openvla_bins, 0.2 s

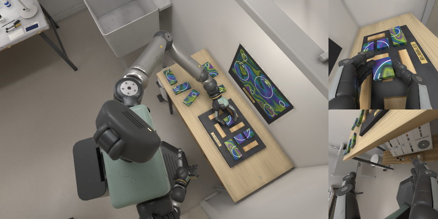R 132 292 1187, 28 -60 75, 56 74 38, 126, tips 0 -75 145, 23 74 147, 0 74 147, -23 74 147. L 372 61 1169, 50 85 19, -86 45 25, 38, tips 0 30 145, 23 -27 146, 0 -26 146, -23 -30 147. Base. Camera 1221, -9 -33 -94

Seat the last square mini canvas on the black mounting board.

128 128 128 128 128 128 255 128 128 128 128 128 128 128 128 128 128 128 128 126 123 131 128 130 133 44 128 125 128 128 130 128 128 129 128 128 130 128 128 128 128
